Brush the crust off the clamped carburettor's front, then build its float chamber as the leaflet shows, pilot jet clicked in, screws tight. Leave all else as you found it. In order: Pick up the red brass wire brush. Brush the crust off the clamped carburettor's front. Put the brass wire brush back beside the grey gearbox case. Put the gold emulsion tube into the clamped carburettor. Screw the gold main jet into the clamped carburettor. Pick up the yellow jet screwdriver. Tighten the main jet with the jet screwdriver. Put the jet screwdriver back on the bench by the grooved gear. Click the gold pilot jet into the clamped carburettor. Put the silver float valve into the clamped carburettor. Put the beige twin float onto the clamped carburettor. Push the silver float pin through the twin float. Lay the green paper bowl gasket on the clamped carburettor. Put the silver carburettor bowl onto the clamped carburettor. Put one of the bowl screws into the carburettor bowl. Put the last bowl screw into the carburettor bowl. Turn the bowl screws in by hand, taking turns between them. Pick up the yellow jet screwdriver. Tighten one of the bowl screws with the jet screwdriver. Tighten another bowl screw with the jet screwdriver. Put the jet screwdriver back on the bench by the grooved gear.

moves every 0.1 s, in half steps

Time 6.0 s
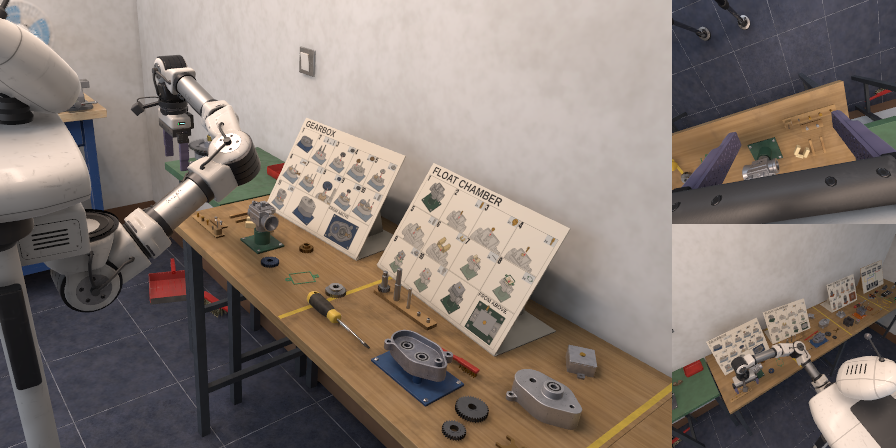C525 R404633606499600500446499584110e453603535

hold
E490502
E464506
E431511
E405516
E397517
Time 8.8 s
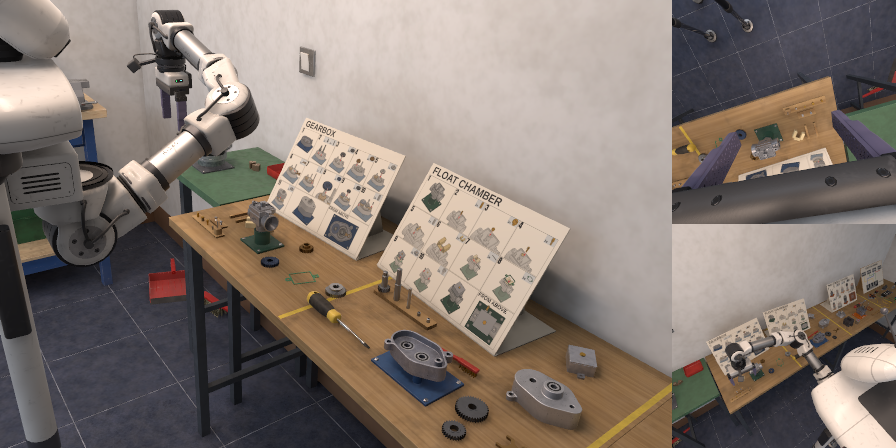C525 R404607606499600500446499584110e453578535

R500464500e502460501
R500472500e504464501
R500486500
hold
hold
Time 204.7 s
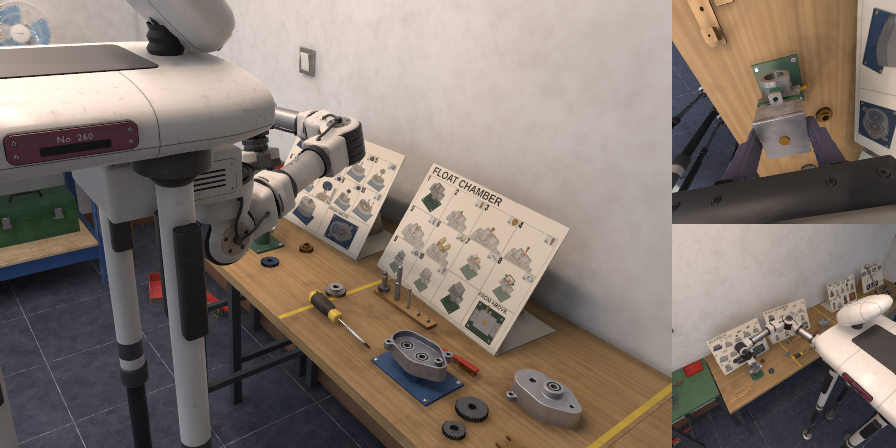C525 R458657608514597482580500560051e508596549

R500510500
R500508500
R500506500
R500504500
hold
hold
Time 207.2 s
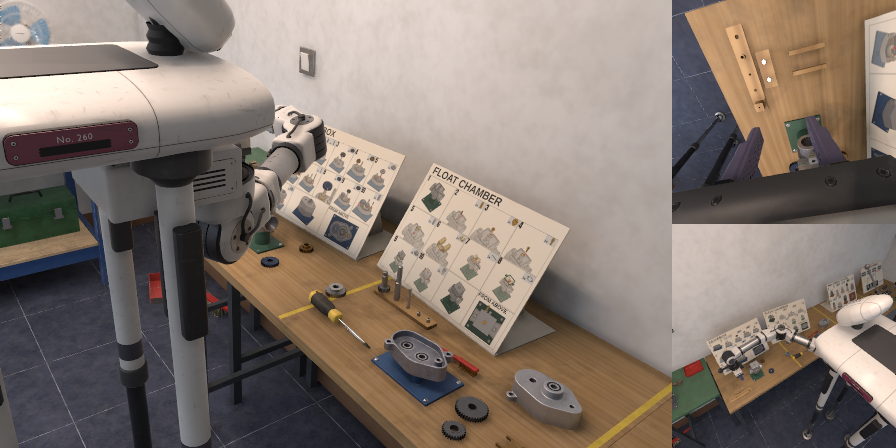C525 R434656628505600492580500560052e487599561

R432588557512500508500
R440594551510500507494
R451596542509500505500
R469582526506500503494
R486562512504500501500
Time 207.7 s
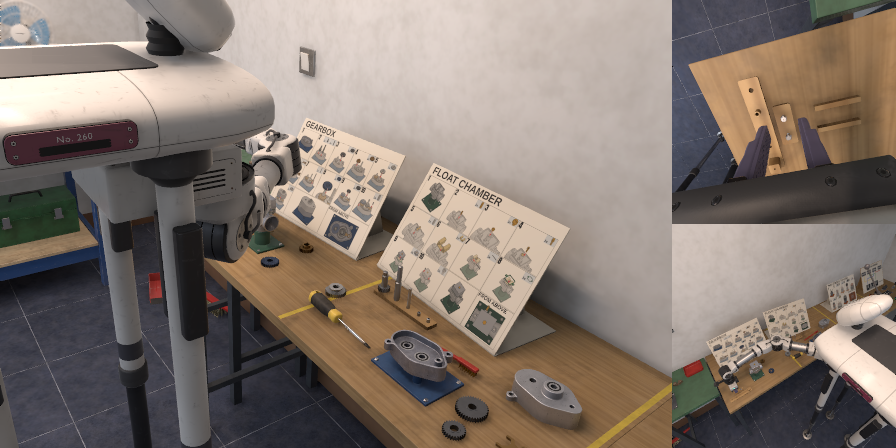C525 R420679639501600499580500560034e474611567

R497532503501500501494
R499512501501500501500
R500502500501500501494
hold
hold
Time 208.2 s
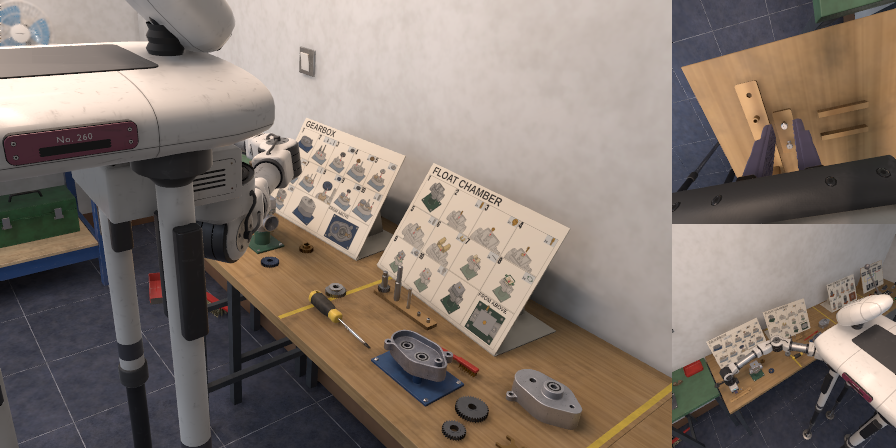C525 R420682639500600500580500560022e474614567

R500510500
R500520500500500500494
R499526499
R500522500
R500512500
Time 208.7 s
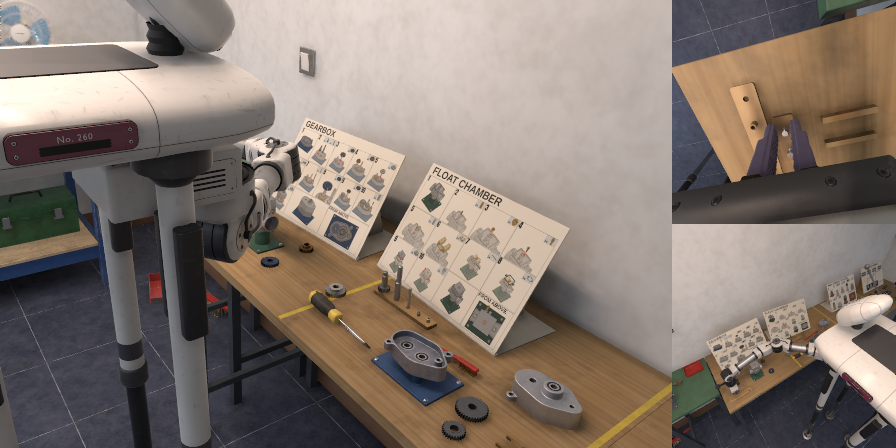C525 R420686639500600500580500560016e473616567

R500504500
hold
hold
hold
R500500500500500500495
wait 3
R500500500500500500497
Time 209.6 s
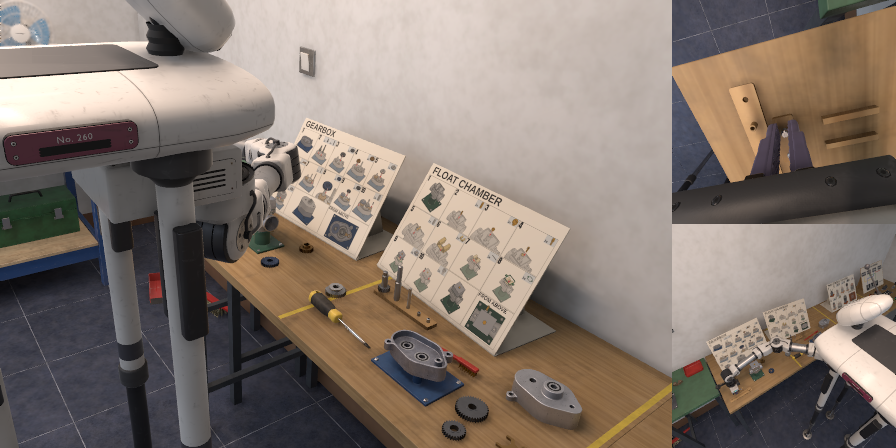C525 R420686639500600500580500560011e473616567

hold
R500500500500500500497
hold
hold
hold
R503470497
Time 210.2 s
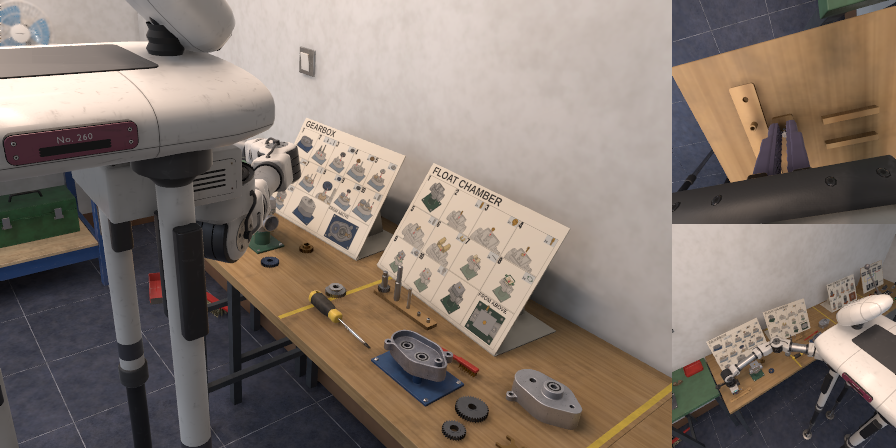C525 R420686639500600500580500560008e473616567

R507438493
R522406476
R539396457
R555394439
R563404428
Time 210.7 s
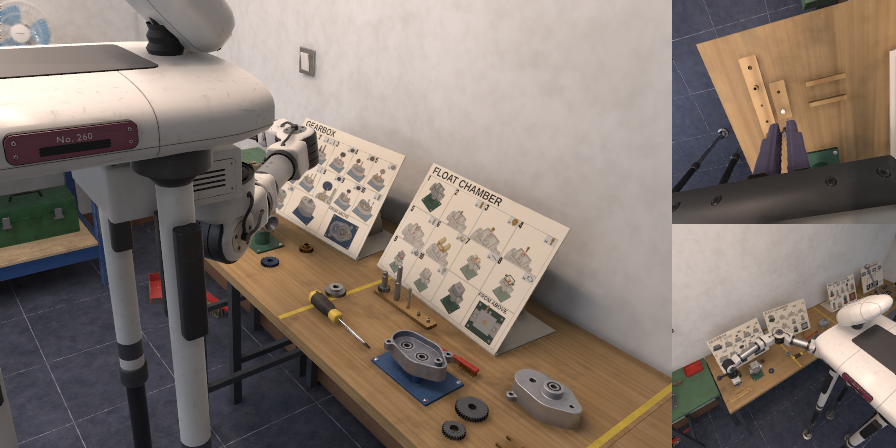C525 R427665632500600501580500560008e486604563

R571424419499500499500
R577446416
R569478433
R556504456
R530512479
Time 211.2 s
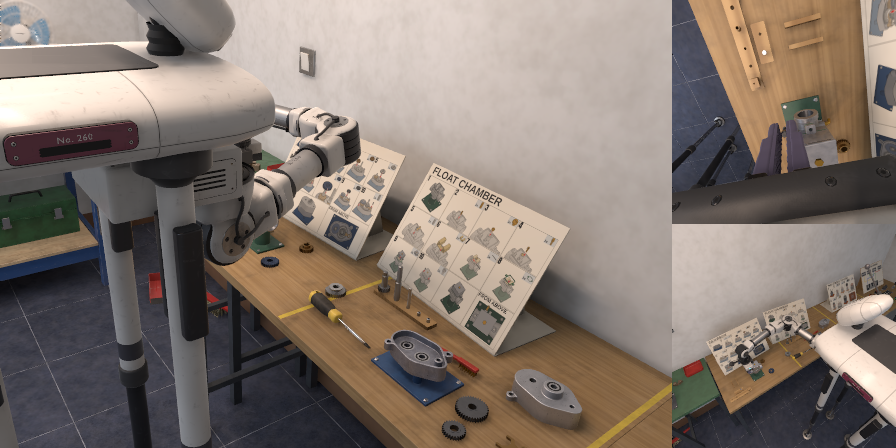C525 R442654615500600501580499560008e507596550

hold
hold
R500500500
hold
R510502504
R526504510
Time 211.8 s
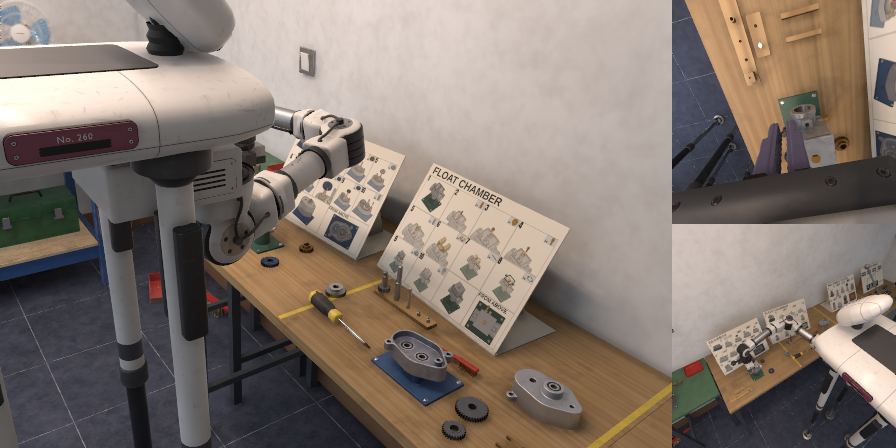C525 R445655614500600500580500560008e508596549

R536506514
R535508515
R523508510
hold
hold
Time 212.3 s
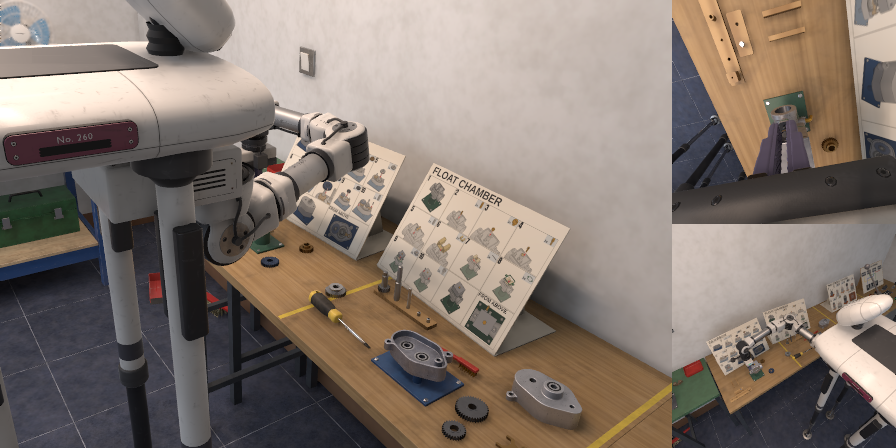C525 R452657616500600500580500560008e510597547

hold
hold
R501504501
R501508501
R500512500
R499512499
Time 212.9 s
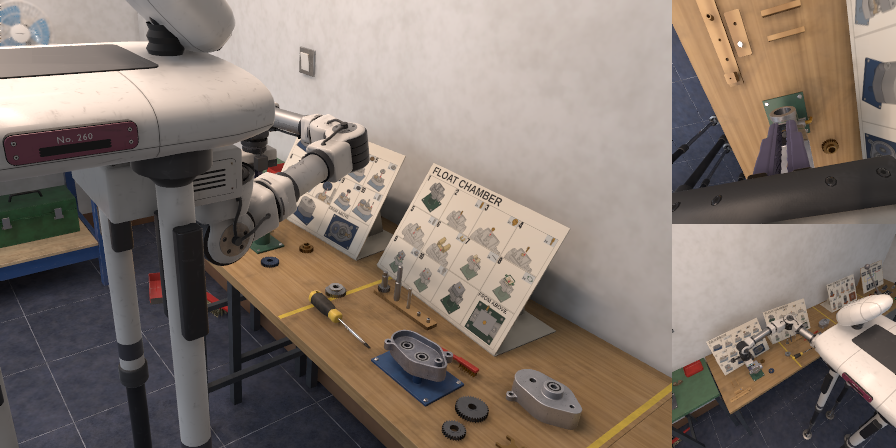C525 R452658617500600500580500560008e510598547

R500512500
R500512500
hold
R500500500
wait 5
R500500500500500500507
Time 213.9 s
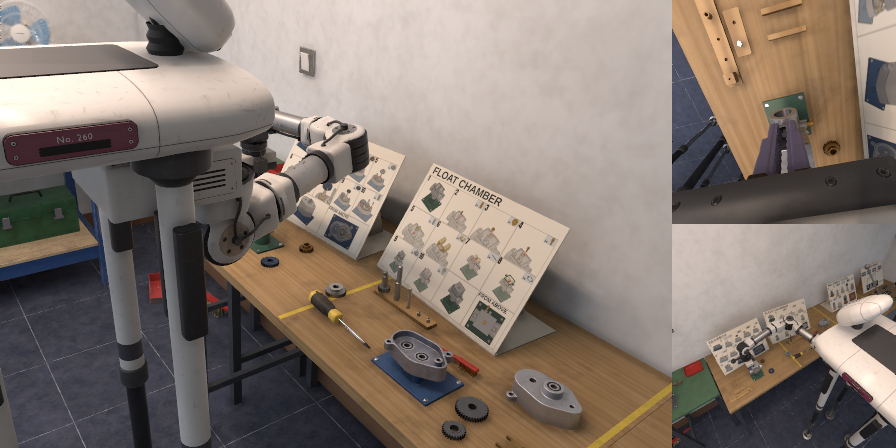C525 R452660617500600500580500560008e510599548

hold
hold
hold
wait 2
R489486515500500500505
R472478531
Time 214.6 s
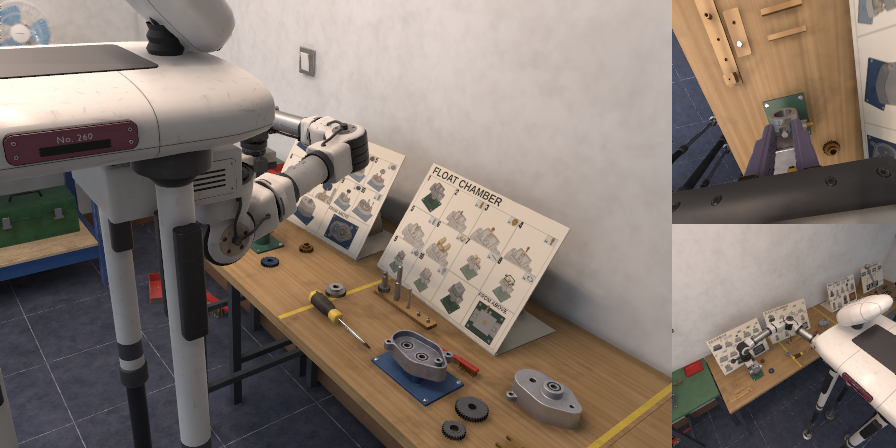C525 R452659617500600500580500560020e510598548

R443490542
R421518542
R416550539501500501500
R421572536
R435584530
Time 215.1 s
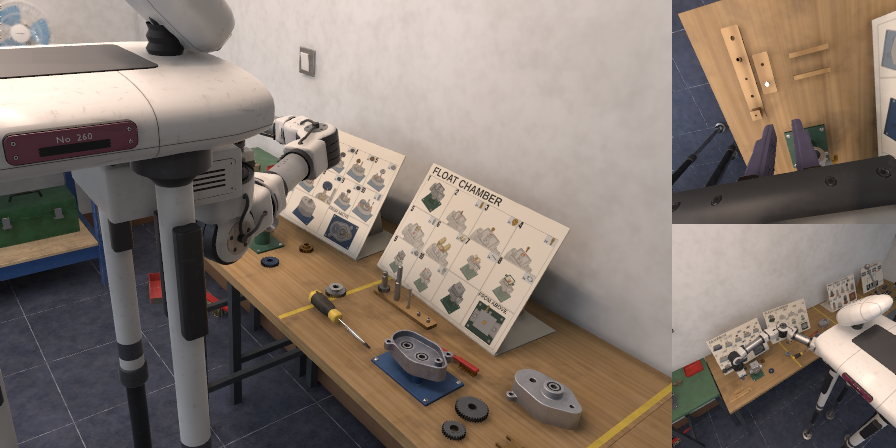C525 R434665627500600500580500560020e494603559

R446586524
R468574514
R485554505
R497528500
hold
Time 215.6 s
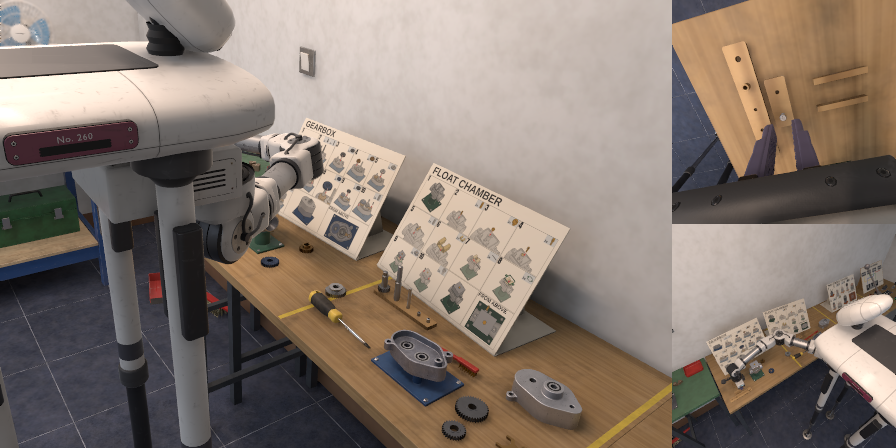C525 R426681631500600500580500560020e486612563

R500502500
hold
hold
R500510500
R500518503499498501496
R500524503
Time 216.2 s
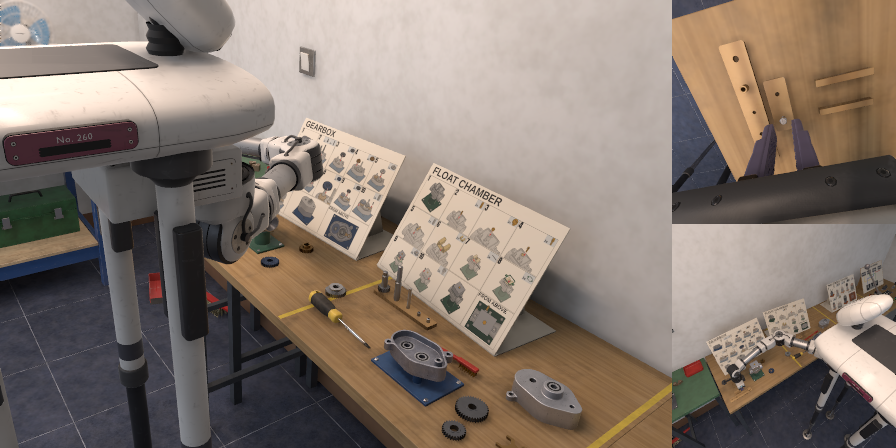C525 R426684631499600500579501561020e486613563

R501522501500500500500
R500514500
hold
R500500500
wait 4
R500500500500500500495
hold
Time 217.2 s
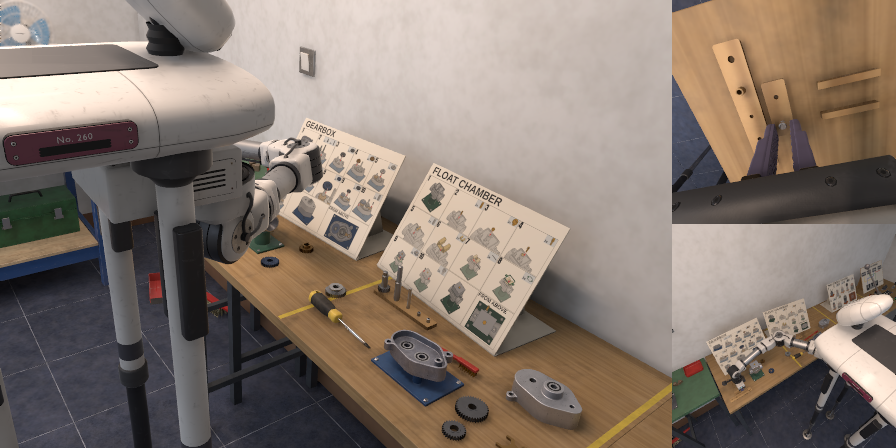C525 R427686631499600500580500560016e486614563

hold
hold
R500500500500500500497
hold
R500500500500500500497
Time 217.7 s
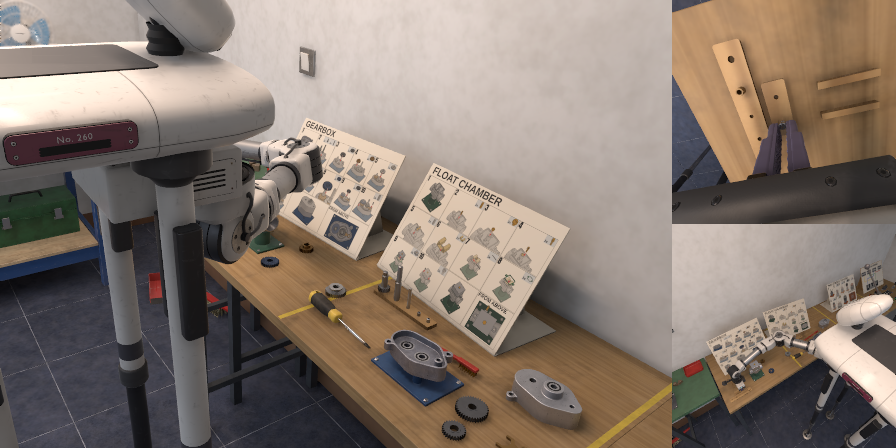C525 R427686631499600500580500560008e486614563

hold
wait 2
R501470499
R506438497
R518404486
R533390473
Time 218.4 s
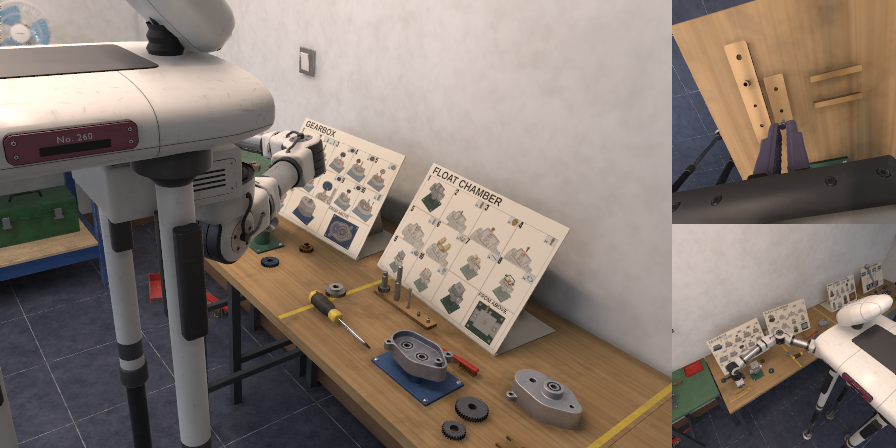C525 R428676630499600500580500561008e488609562

R546380464
R555382458
R563392449
R571402443
R582422434
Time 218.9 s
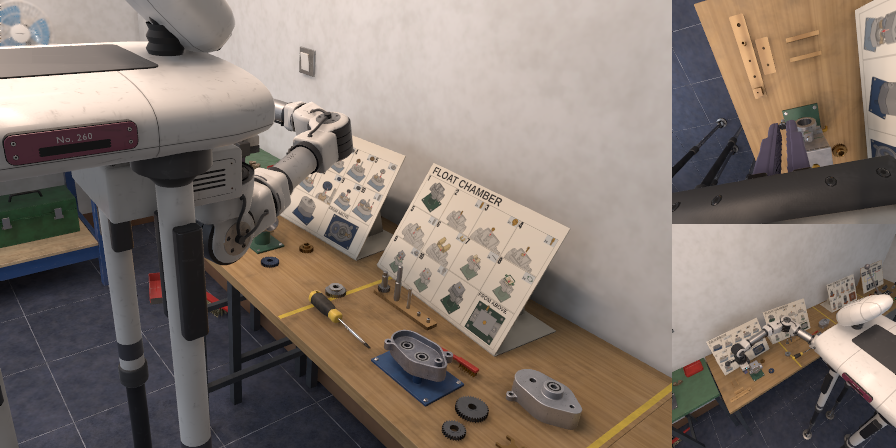C525 R442648618499600501580500561008e503593551

R591444426
R594486423
R590524428
R565548446
R540550468
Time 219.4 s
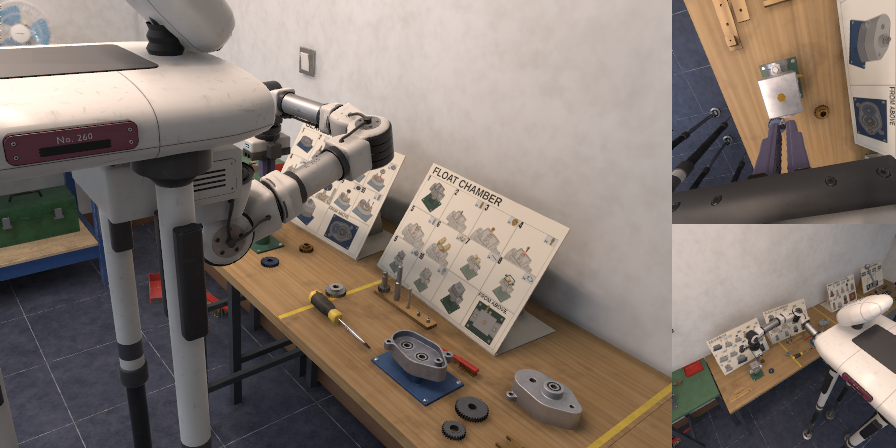C525 R462644602500600501580500560008e523591533

R515532487
R507512495499500499500
hold
R500500500
hold
R499510501
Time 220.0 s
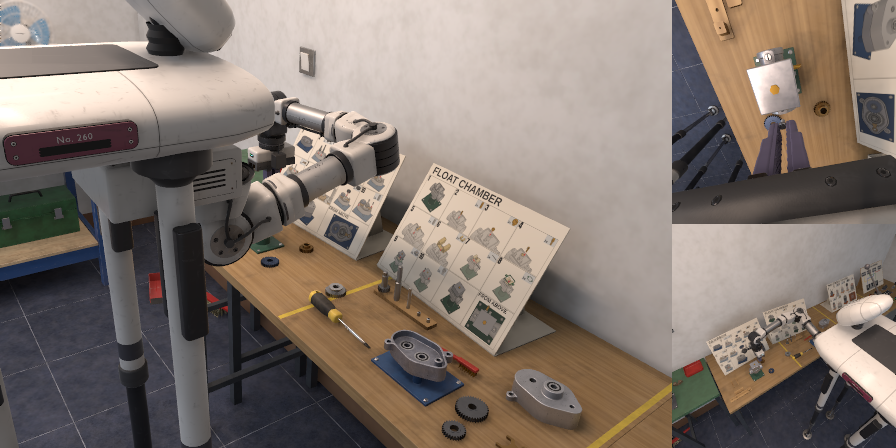C525 R465650600500600500580500561008e524592531

R499524499
R497534500
R497532503
R497522503
R499510501
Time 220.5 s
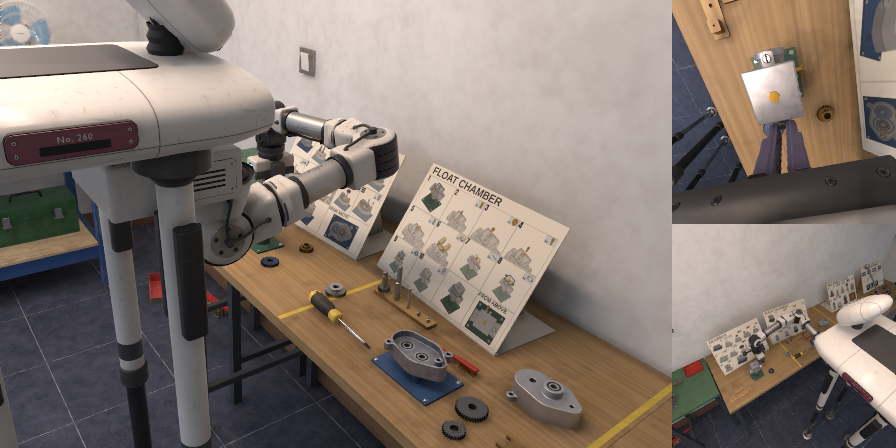C525 R464656600500600500580500561008e524595532

hold
hold
R500504500
R500508500
R500510500
R500512500
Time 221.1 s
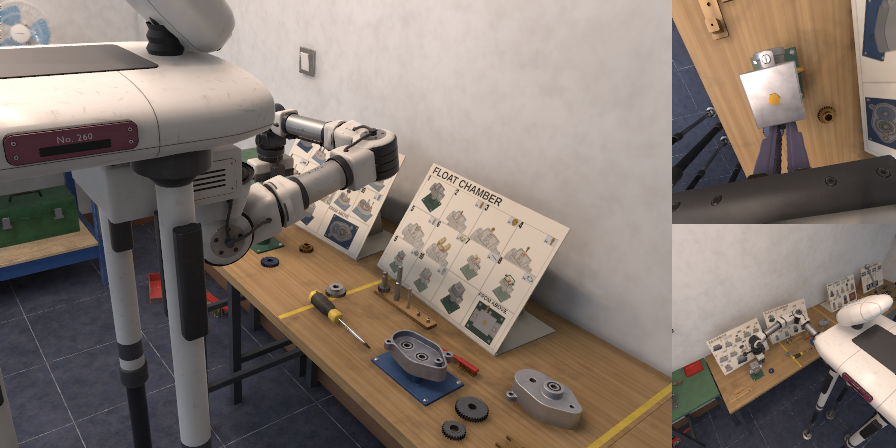C525 R464658600500600500580500561008e525596532

R500512500
R500512500
R501508501
R500506500
R500500500
hold
